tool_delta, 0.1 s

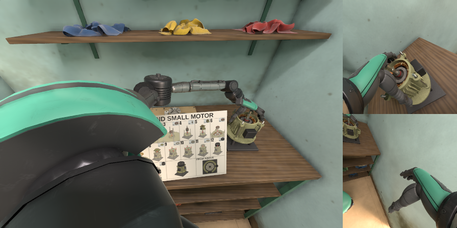R 420 106 -261, 0 100 0, 76 0 66, 96, tips 15 -12 123, 21 106 124, 4 106 125, -13 107 122, -28 104 102. L 382 430 470, 13 99 -6, -99 14 9, 96, tips 15 26 116, 21 -120 116, 4 -119 117, -13 -120 114, -28 -113 96. Base. Head 57 39. Camera 587, 0 63 77, 100 1 0

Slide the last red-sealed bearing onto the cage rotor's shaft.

R500500500 L500499496t500500500i500501501m500500500r500500500l499497497 E500500
